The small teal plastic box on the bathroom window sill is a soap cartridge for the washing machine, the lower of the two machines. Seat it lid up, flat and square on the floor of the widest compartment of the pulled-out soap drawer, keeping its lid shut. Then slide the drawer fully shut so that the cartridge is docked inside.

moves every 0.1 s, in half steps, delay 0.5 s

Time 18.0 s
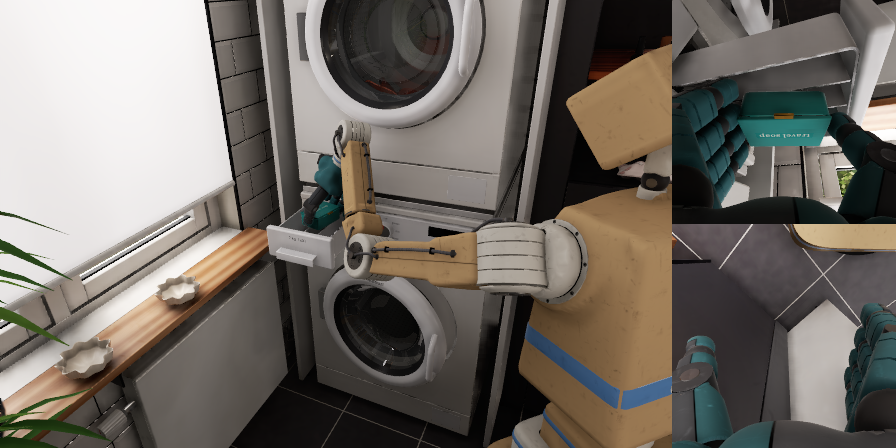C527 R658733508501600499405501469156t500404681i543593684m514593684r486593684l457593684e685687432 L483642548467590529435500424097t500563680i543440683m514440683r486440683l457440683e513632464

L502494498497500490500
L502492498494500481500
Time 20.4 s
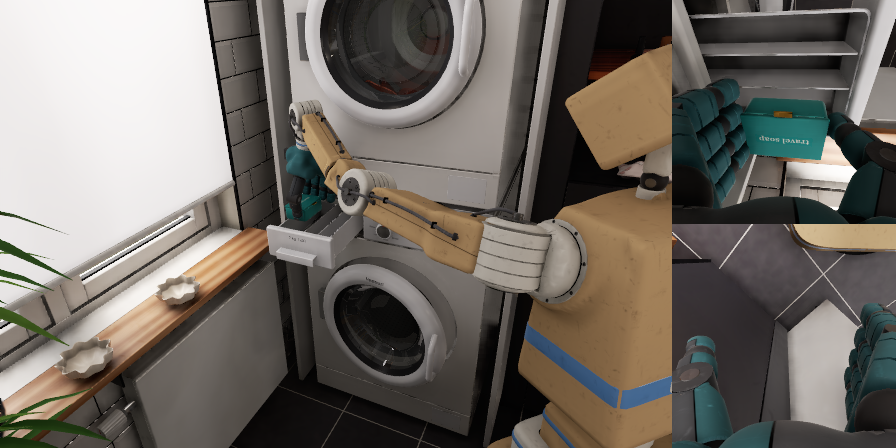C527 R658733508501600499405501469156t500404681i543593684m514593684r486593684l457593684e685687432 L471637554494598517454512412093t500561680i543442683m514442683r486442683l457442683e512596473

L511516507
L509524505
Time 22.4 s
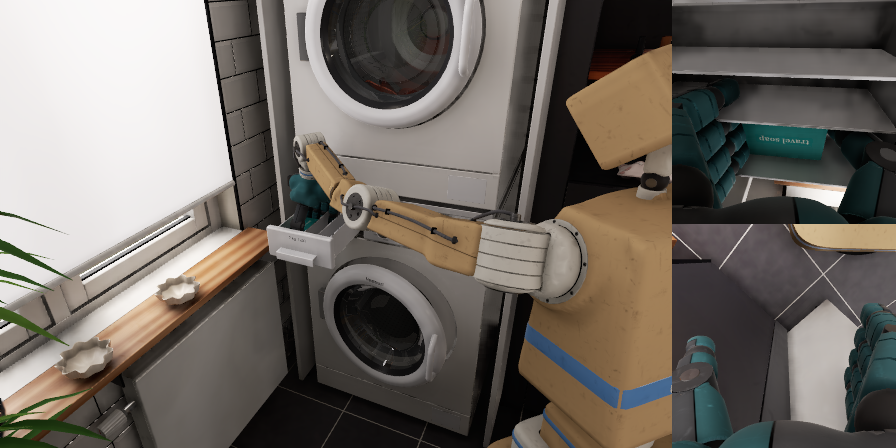C527 R658733508501600499405501469156t500404681i543593684m514593684r486593684l457593684e685687432 L471659558493598518455513411092t500561680i543442683m514442683r486442683l457442683e514606473

L503502494t500501500i500499500m500499500r500499500l500499500
L503500494t500501500
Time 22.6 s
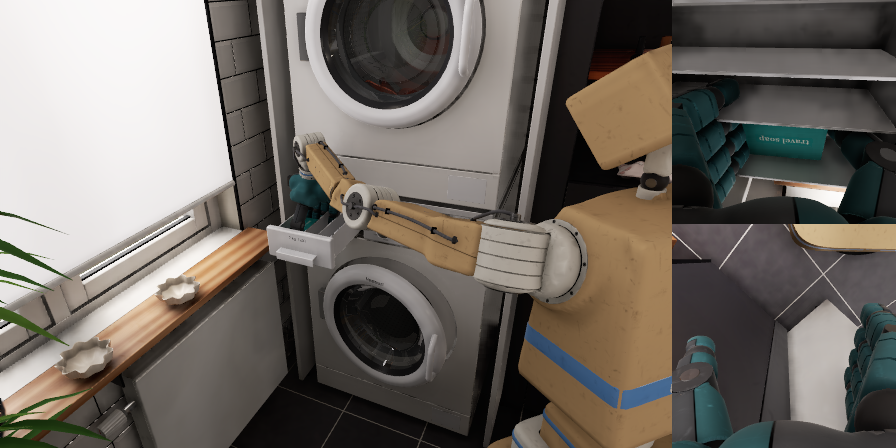C527 R658733508501600499405501469156t500404681i543593684m514593684r486593684l457593684e685687432 L471659558493598518455513411092t500561680i543442683m514442683r486442683l457442683e514606473

L503496494500500502500t500502500i500498500m500498500r500498500l500498500
L503492494t500502500i500497500m500497500r500497500l500497500
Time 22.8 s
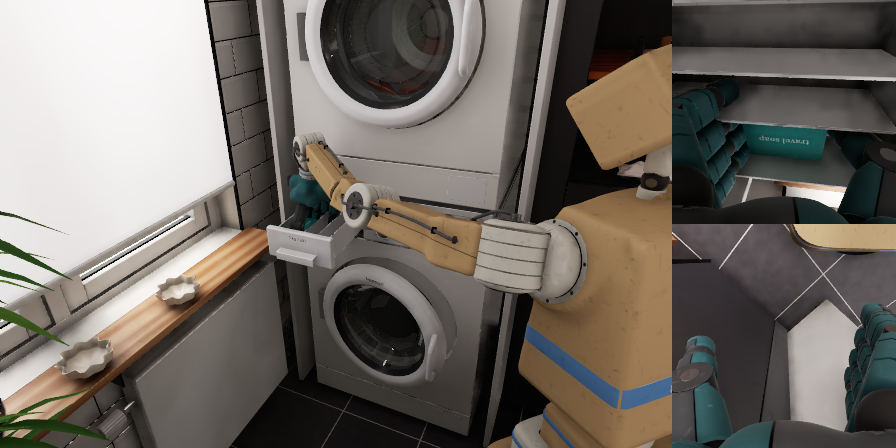C527 R658733508501600499405501469156t500404681i543593684m514593684r486593684l457593684e685687432 L471659558493598518455513411093t500561680i543442683m514442683r486442683l457442683e514606473

L505486491t500503500i500496500m500496500r500496500l500496500
L505468491t500503500i500496500m500495500r500495500l500496500
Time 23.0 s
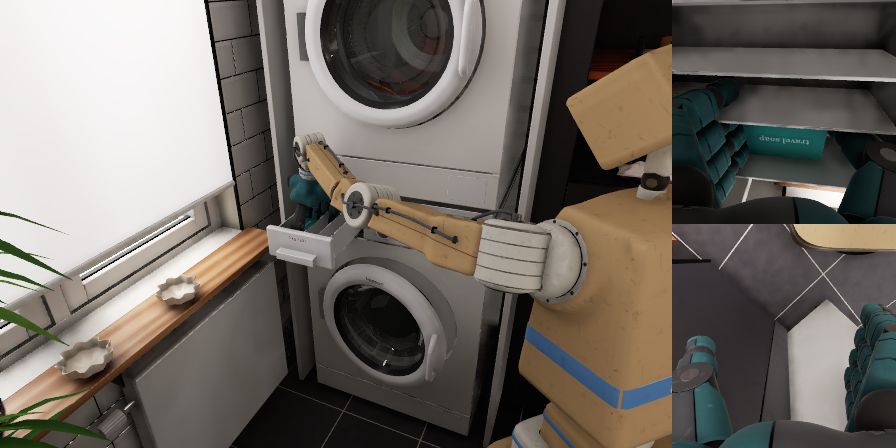C527 R658733508501600499405501469156t500404681i543593684m514593684r486593684l457593684e685687432 L471659558493598517456513411094t500562680i543442683m514442683r486442683l457442683e514606473

L505450491t500503500i500496500r500497500l500498500
L505434491502500500500m500497500r500499500
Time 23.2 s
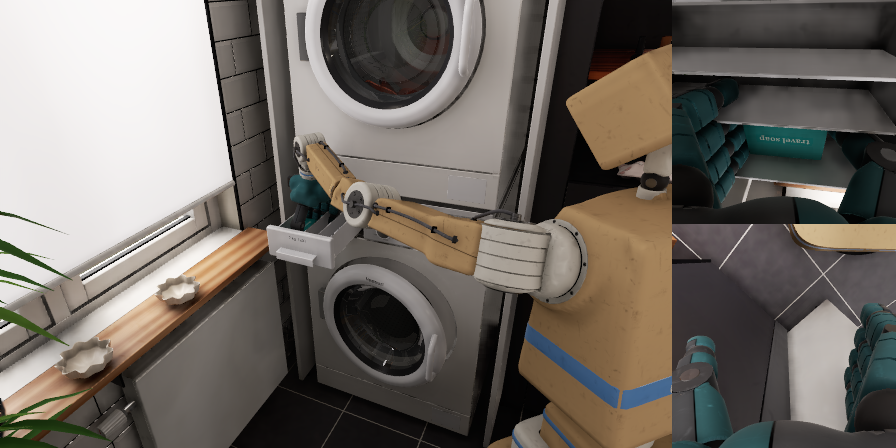C527 R658733508501600499405501469156t500404681i543593684m514593684r486593684l457593684e685687432 L471659558493598517456512411096t500563680i543441683m514441683r486441683l457441683e515605474

L503432488t500501500m500499500
L499432474502500498500m500501500r500501500
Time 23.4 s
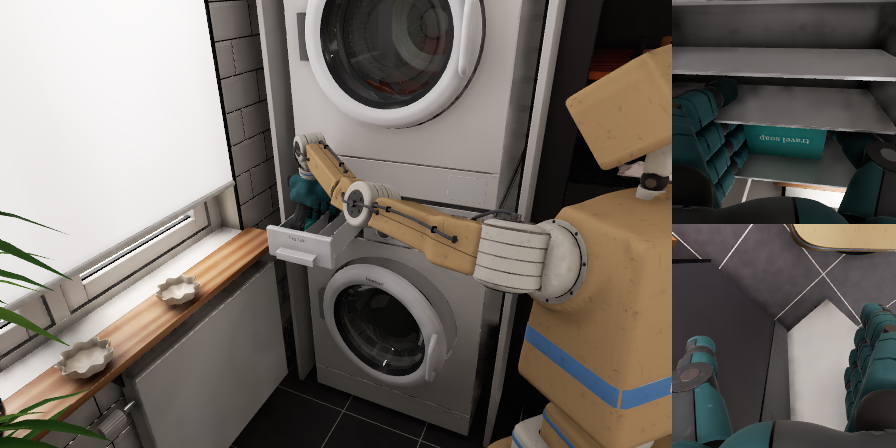C527 R658733508501600499405501469156t500404681i543593684m514593684r486593684l457593684e685687432 L471659558492598517456512411098t500564680i543439684m514439684r486439684l457439684e514606473

L491438457502500496500i500500499l500501500
L478458432503500492500i500501500
